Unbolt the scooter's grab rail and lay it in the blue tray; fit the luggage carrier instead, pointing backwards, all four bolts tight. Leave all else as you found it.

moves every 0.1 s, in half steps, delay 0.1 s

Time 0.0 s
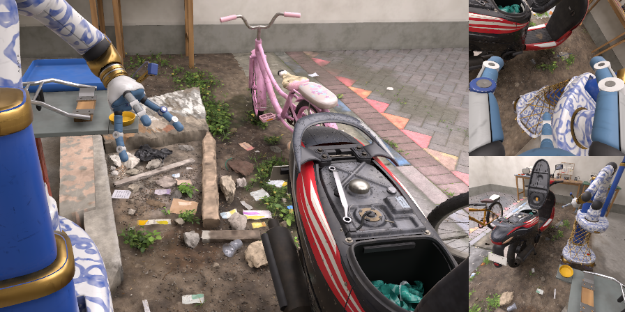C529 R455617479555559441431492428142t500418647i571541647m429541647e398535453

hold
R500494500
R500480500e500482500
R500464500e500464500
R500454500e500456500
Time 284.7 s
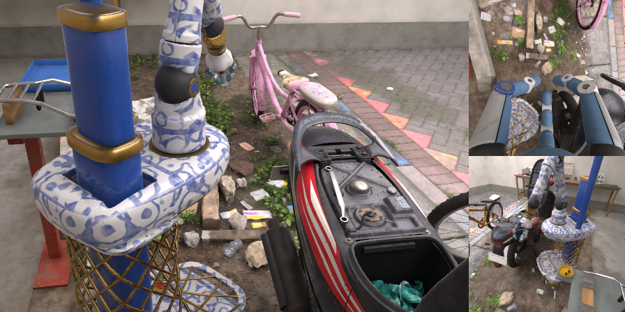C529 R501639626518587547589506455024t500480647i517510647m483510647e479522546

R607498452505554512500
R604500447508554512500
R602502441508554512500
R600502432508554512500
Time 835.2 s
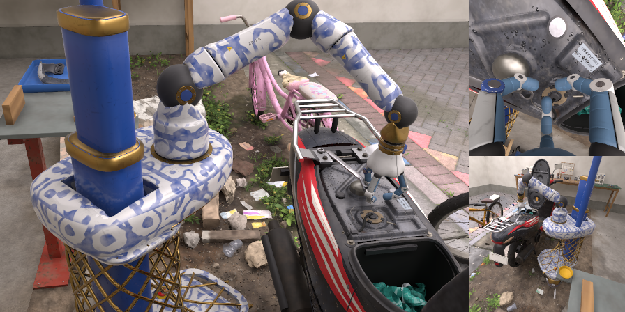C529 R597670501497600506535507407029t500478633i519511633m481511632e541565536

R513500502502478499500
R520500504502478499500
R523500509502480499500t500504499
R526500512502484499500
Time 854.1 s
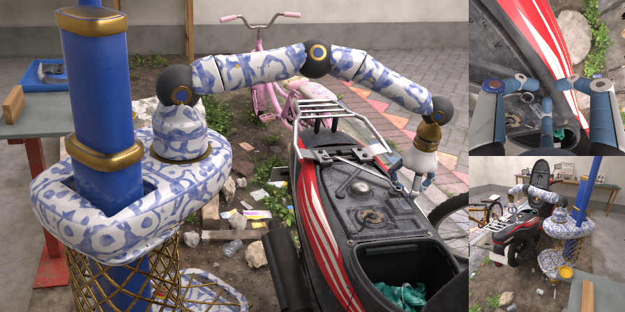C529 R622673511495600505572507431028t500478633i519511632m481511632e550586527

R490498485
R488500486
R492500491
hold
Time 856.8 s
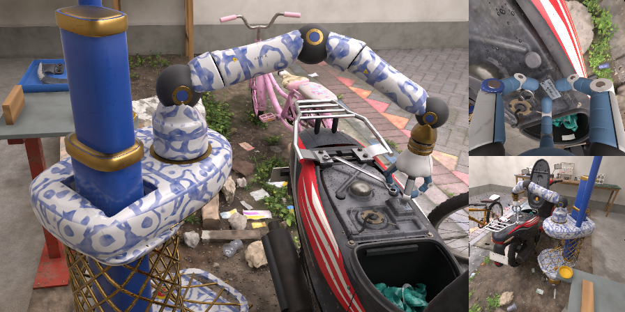C529 R615670501496600505563507422029t500477633i519511632m481511633e548577528

R483496480500506500500
R487498485
Rt500503498
hold
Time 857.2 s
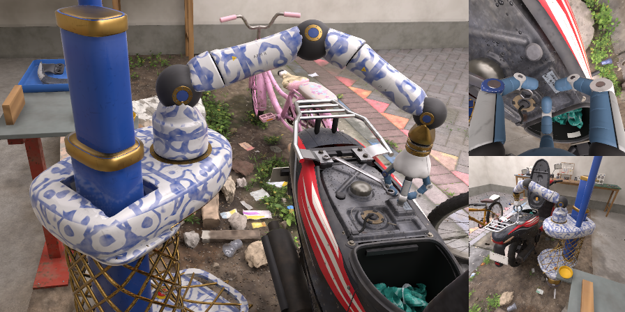C529 R613669499496600506559507420029t500477634i519511632m481511633e547575528

Rt500504498
R492498491500500500500t500504498
R486498483500504500500
R479498476500506500500t500504497
R475498474500508500500
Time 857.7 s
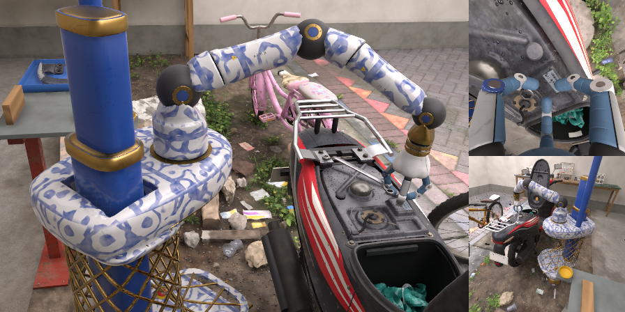C529 R611669498497600506556507417029t500477634i519511632m481511633e547574528

R472498474498508501500
R472498474498508501500
R471498472500508500500
R468498472501508502500t500504497
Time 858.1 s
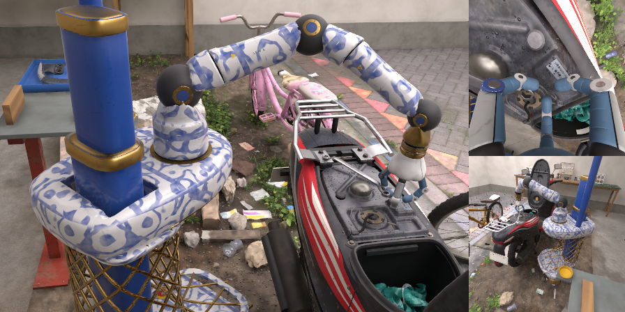C529 R608669496497600506550506414029t500478633i519511632m481511633e546571528

R468498472501508502500
R475498477
hold
Rt500505497
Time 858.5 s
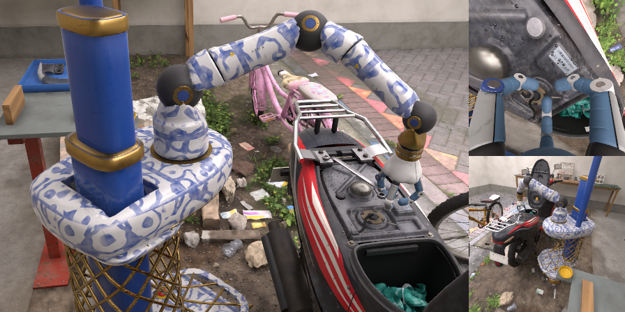C529 R605669493497600506544507411029t500477633i519511632m481511633e545570528

hold
R484498485
R476498478500500500500
R469498474500504500500
R464498470500506500500
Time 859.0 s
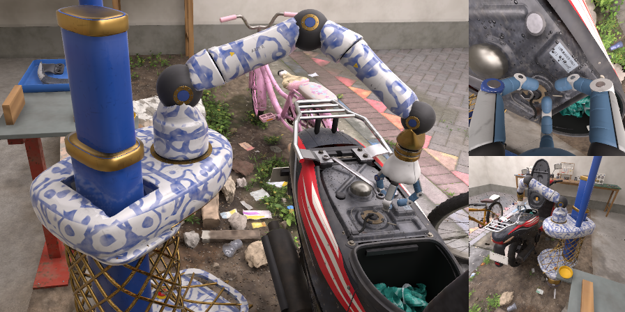C529 R603670492497600506542507409029t500477633i519511632m481511633e545569528

R461496470500506500500
R459496472500506500500t500506497
R457498471501506502500
R455498473501506502500
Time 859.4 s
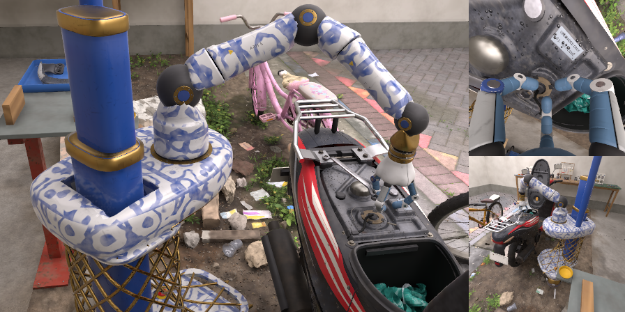C529 R599669490498600506534507406029t500477633i519511632m481511633e543566528

R454498474500506500500e492484499
R454498474500504500500e491484502
R452498475501504502500t500507496
R459498477501500502500
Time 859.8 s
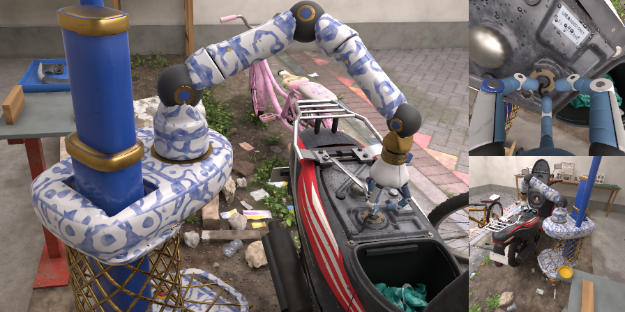C529 R594669488499600507526507404029t500477633i519511632m481511633e542564529

hold
hold
R467498481500494500500
R463498479500496500500t500508496
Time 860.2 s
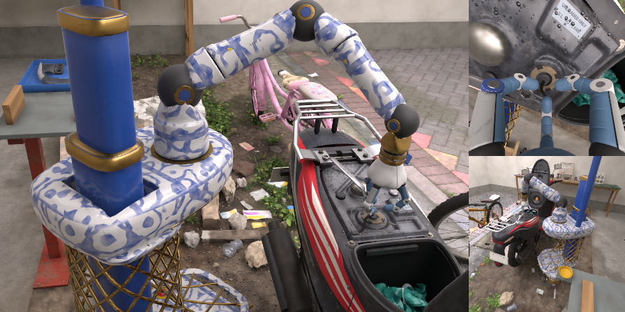C529 R593670488499600506524506403029t500477633i519511632m481511633e542564529

R462496477501498502500
R462496477
R460498479500496500500
R459498480500496500500
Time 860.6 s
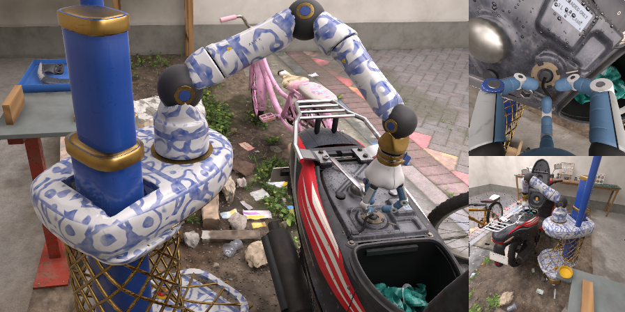C529 R591669487498600506521506402029t500477633i519511632m481511633e541563529

R458498479502496499500t500509495
R458498479502496499500
R457498481501496502500
R457498481501496502500t500509494
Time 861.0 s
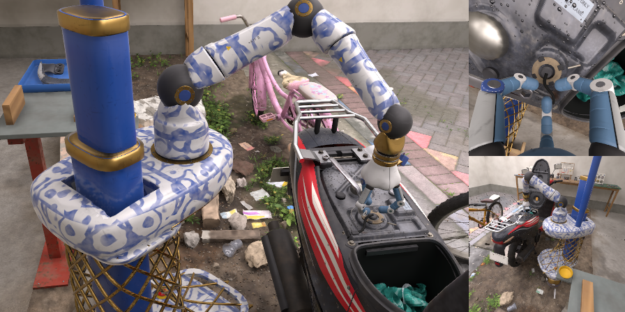C529 R589669486499600506517506402029t500477633i519511632m481511633e541562529

R456498480501496502500
R456498480500496500500t500509494
R460498482
hold
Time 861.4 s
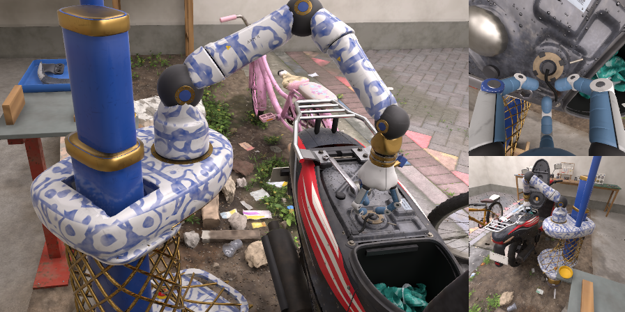C529 R587669486499600506514506401029t500477633i519511632m481511633e540561529

Rt500509494
hold
R466498485
R463498485503492500500t500509495
R459496483503494500500t500509495
R459496483502494499500
R459496483
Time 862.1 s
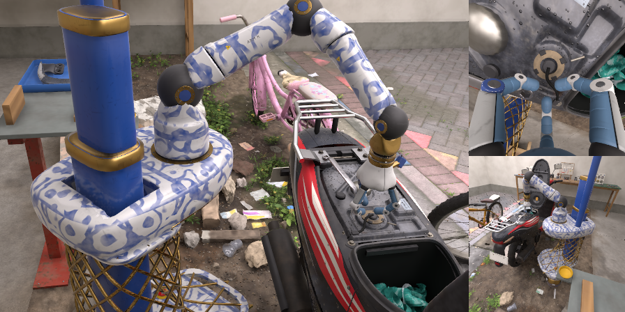C529 R586669485499600506512507401029t500478632i519511632m481511633e540560529

R460498484
hold
hold
R473498487503488500500
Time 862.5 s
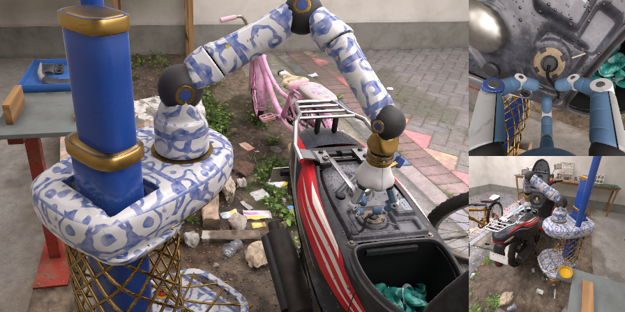C529 R586669485499600506511506401029t500478632i519511632m481511633e540560529

R482498489503484500500t500509495
R493496492502480499500
R505498496502478499500
R513498497502478499500t500507496
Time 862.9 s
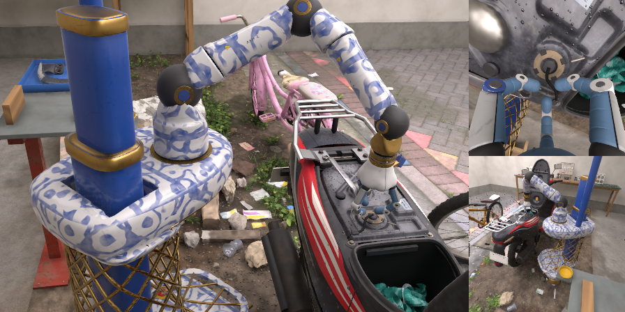C529 R588669486498600507519507402027t500481631i519511632m481511633e541562529

R521498500502478499500
R525498505500482497500t500502499
R526498509500486497500t500499501
R523500509502488499500t500496503
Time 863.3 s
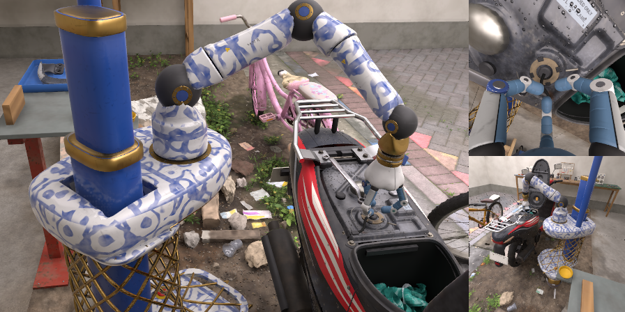C529 R593669486498600506530507405024t500486629i519511632m481511633e542564527

R521500509502490499500t500494503
R512492505500494500500t500494503
R504484502
R500476500
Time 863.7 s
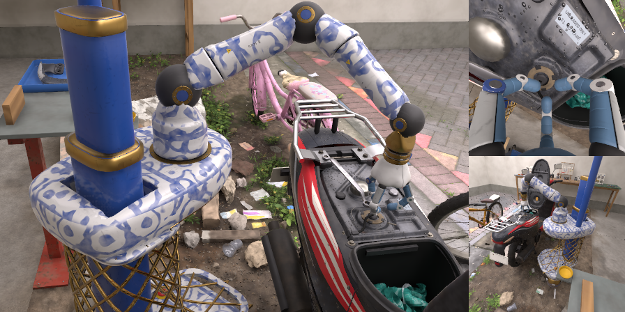C529 R596668487497600506535507407028t500479632i519511632m481511633e543564527

R498472501t500498500i501500500m499501500
R497476508
R492484518
R483484536
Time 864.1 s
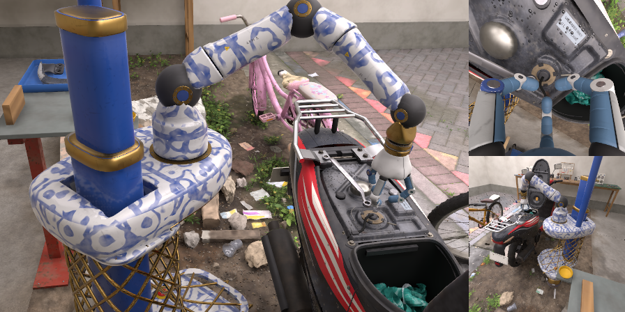C529 R594663490497600506535507407030t500477632i520511632m480512633e540561529

R477476549
R471474565503500500500
R469476572505500503500e466468540
R468480576510502505500e469474535
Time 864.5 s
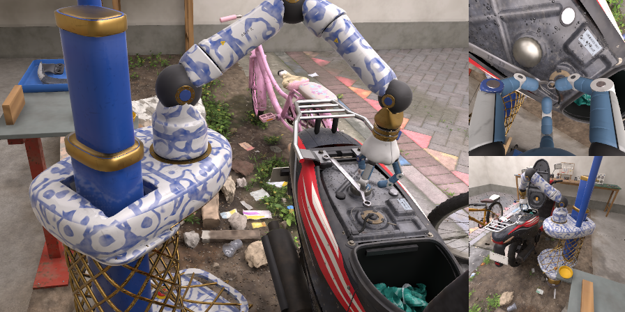C529 R589658502497600508535509407030t500477632i520511632m480512633e534554537

R467486578515506505500e473476521
R466494577522506507500e481482509
R467500578525506510500
R472502572523506509500
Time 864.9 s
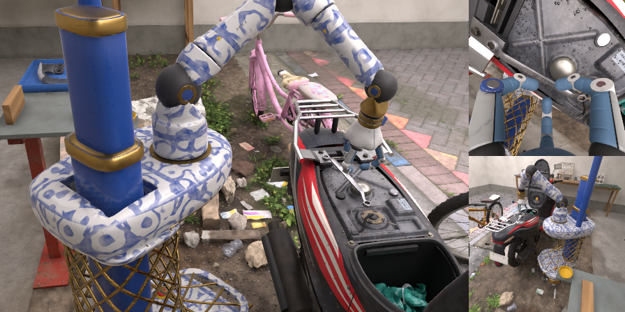C529 R582656520493597522530524408031t500477632i520511632m480512633e529549540

R474500559519506507500
R482500540514504504500
R490500528510502502500
R495500512
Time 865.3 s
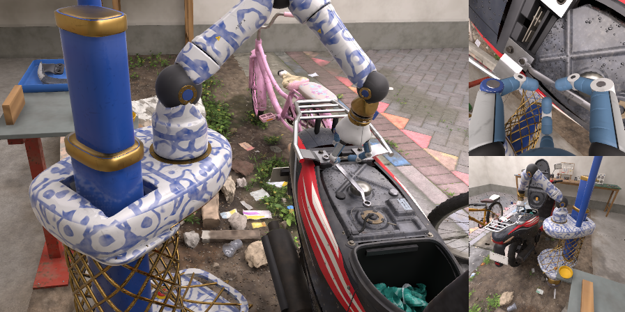C529 R577656530491594533527534410031t500477632i520511632m480512633e527547540

R498500504
R500500500501500502500
hold
hold
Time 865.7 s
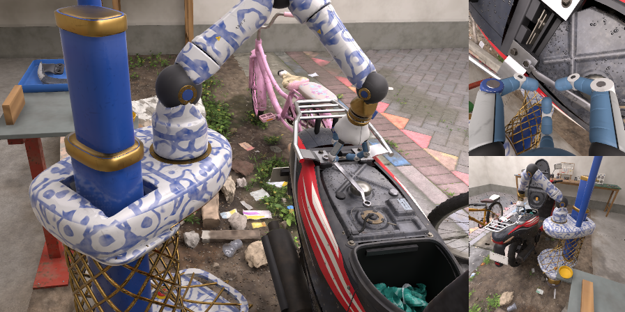C529 R577656531490593534526536410031t500477632i520511632m480512633e527548540

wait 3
R499506498500498500500
R497512500500496500500
R496520498500496500500
R496524498500496500500
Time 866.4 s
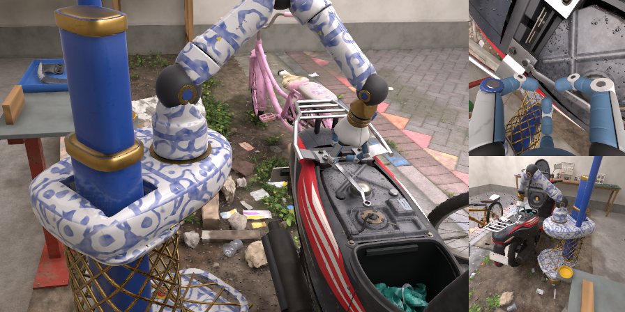C529 R577658531489593534528536411031t500477632i520511632m480512633e529549540

R499524498
R500522500
R500516500
R499510498
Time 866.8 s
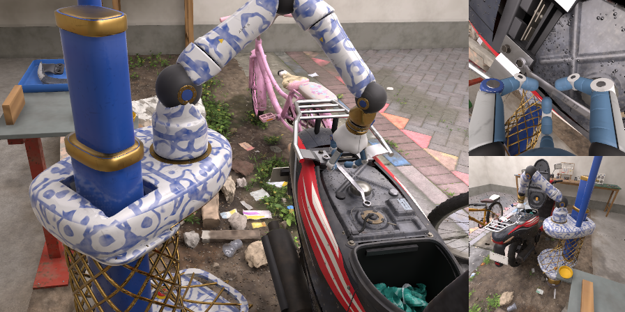C529 R576663531489593534529536411031t500477632i520511632m480512633e531552540

hold
hold
R500500500t500503500i498499500m503499500
Rt500505500i496498500m507496500
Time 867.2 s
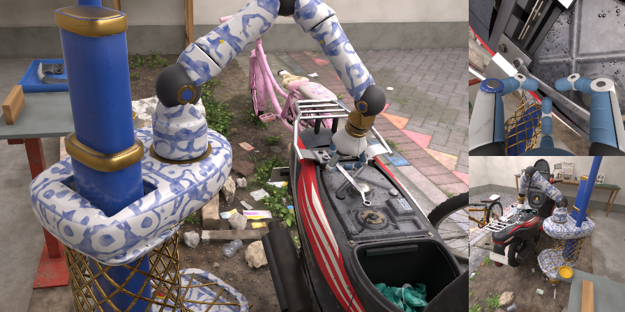C529 R576664530489593534529535411030t500477632i520511632m480512633e531552540

Ri496498500m504497500
Rt500504500i496498500m504497500
Ri496498500m504497500
Rt500503501i499500500m504498500
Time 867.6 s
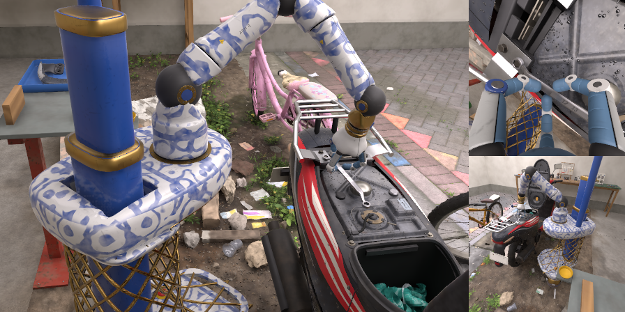C529 R576664530489593534529535411019t500483632i516509633m485508633e531552540

Rt500503501i501501500
Rt500499500i499499499m501500499
Rt500501498i495497497m505498496
hold
Rt500502499i495497498m505498497
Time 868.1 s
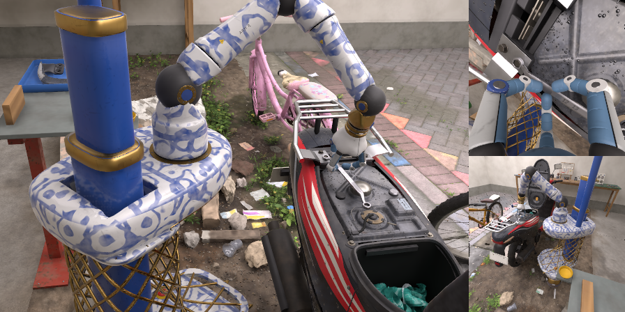C529 R576664530489593534529535411015t500484631i514508632m488506632e531552540

hold
Rm505498498
hold
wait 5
R500494500496500498500
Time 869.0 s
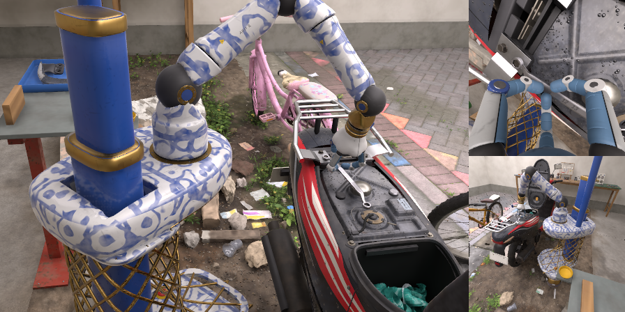C529 R576664530489594534529535411013t500486631i514507632m488506632e531552540

R500490497493500498500
R500490497493500498500
R502492499493500498500
R500494500
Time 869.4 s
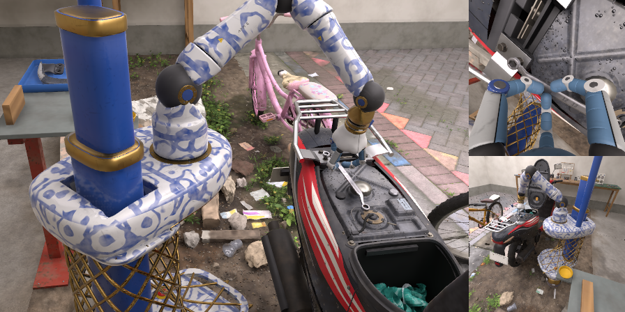C529 R577663530490595529529530409013t500486630i514507633m488506633e529550542

R498494501496500498500
R500494500
R502494499
R500494500
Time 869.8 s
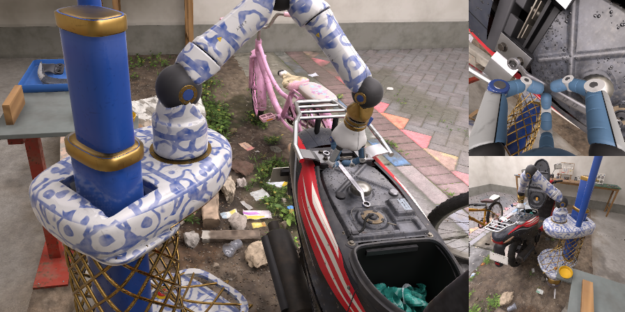C529 R577662530491596527530529409013t500486630i514507633m488506633e528549542

R500490503497500500500
R498486504496500498500
R498484501492500497500
R498484501489500496500
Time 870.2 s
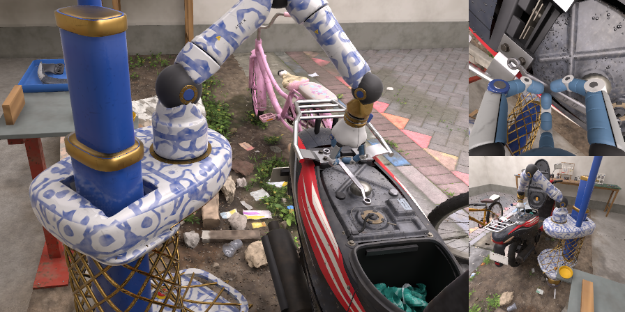C529 R576659530492597524530526408013t500486630i514507633m488506633e525547544

R500484503489500496500
R500484503492500497500
R501486502493500498500
R500490500
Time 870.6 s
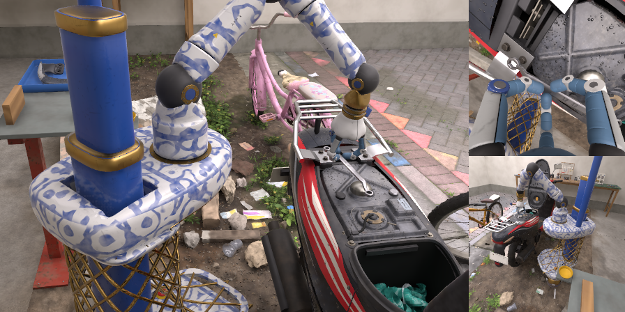C529 R576656530494598518530519407013t500486630i514507633m488506633e522545546

hold
hold
R500500500
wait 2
R505498503
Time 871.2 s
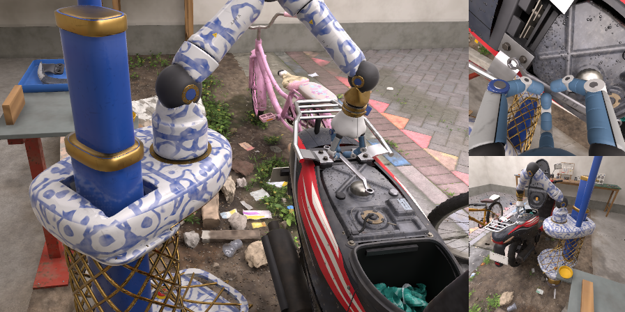C529 R576656530494598518530519407013t500486630i514507633m488506633e521545547

R512498508500498500500
R522498513
R531498518500498500500
R541496523500496500500
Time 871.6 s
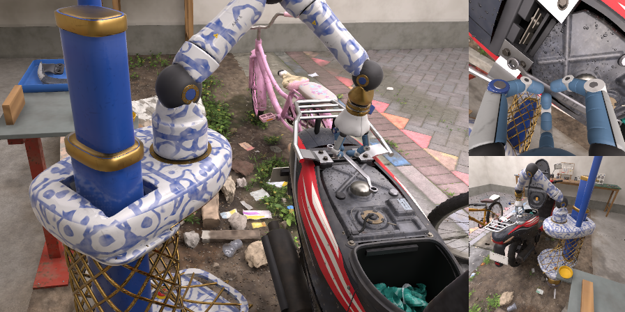C529 R582655534494598517532519407012t500486630i514507633m488506633e523548547

R550496528500496500500
R555498529500496500500
R556500531502496499500
R555502529502496499500
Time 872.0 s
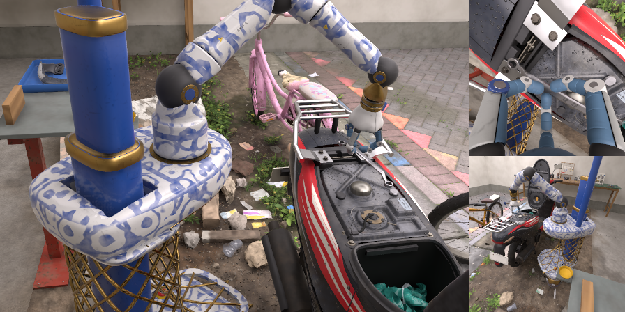C529 R593655539493598517535519408012t500486630i514507633m488506633e529554549

R552502529502496499500
R545504524499496498500
R535504520499496498500
R526502515
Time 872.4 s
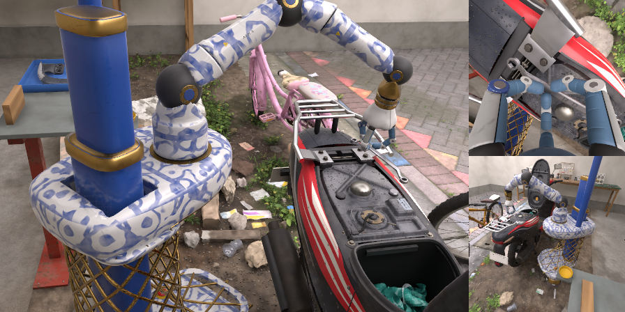C529 R602656545492598517537518409012t500486630i514507633m488506633e534562549

R517500507
R508500503502500499500
hold
hold
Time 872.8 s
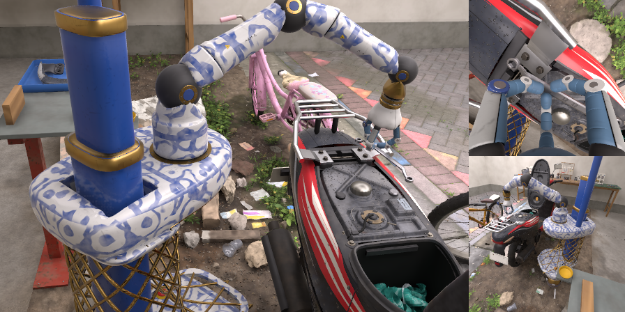C529 R605656546493598517538519409012t500486630i514507633m488506633e536564548

hold
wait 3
R503502500500498500500
R507508499
R511514498501496502500
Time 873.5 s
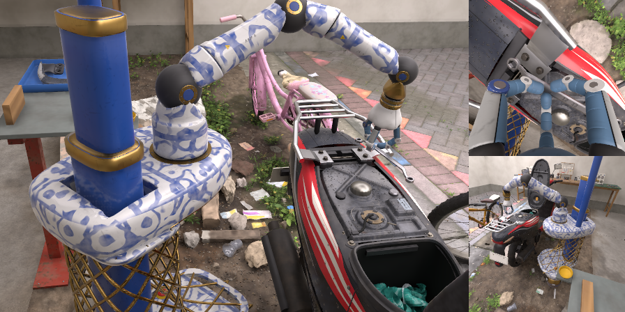C529 R606657546492598518539519410012t500486630i514507633m488506633e536565548

R511518498503494500500
R511516498503494500500
R509512498
R506512498503498500500
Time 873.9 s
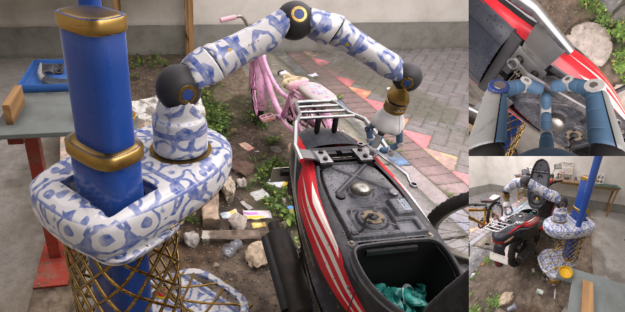C529 R608660545491598519542521412012t500486630i514507633m488506633e539569546

R502512499504500502500
R500508500499500498500
R500502500493500495500
R500498503489500494500
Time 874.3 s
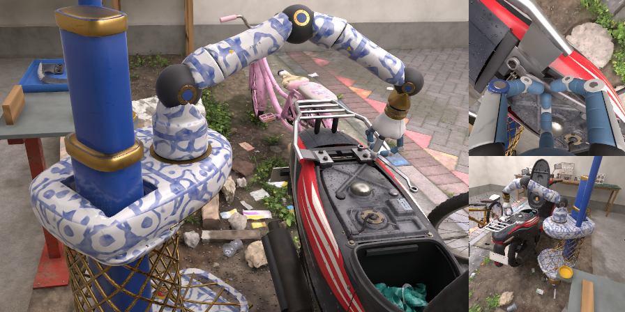C529 R608662545492598518542520412012t500486630i514507633m488506633e540570546

R498498501490500495500
hold
R500498500497500500500
hold
